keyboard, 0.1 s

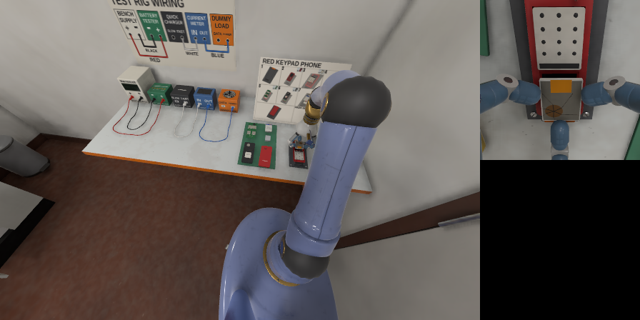R 282 584 493, 0 100 -1, -77 1 63, 38, tips 0 -28 133, 24 16 132, -21 12 131. Base. Camera 618, 0 82 57, 100 0 0

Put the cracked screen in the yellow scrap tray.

> r2 x15
